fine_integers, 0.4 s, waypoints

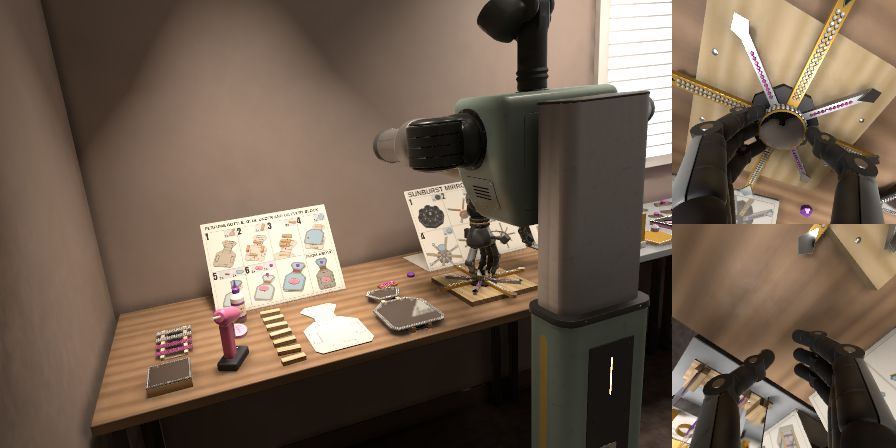R 429 -341 86, -1 1 -100, 70 71 0, 21, tips 0 -20 145, 23 18 146, 0 18 146, -23 19 147. L 372 -81 49, 0 0 -100, -34 94 0, 52, tips 0 33 145, 23 -29 146, 0 -36 147, -23 -28 146. Base. Camera -828 753 605, 92 -29 -25, -32 -94 -10
42923,-34099,8605,-11933,-28974,-58,2078,0,-2002,14457,2303,1814,14639,0,1846,14606,-2303,1858,14666,37172,-8145,4918,5466,-30915,7,5184,0,3347,14471,2303,-2901,14629,0,-3606,14653,-2303,-2764,14594,0,0,0

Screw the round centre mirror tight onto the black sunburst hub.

42937,-34068,8609,-11915,-28856,-187,2092,0,-2068,14467,2303,1824,14634,0,1856,14601,-2303,1846,14671,37380,-8035,4839,-7906,-30365,-16,3689,0,1740,14135,2303,-2280,14519,0,-1975,14359,-2303,-2285,14505,-5,29,-4
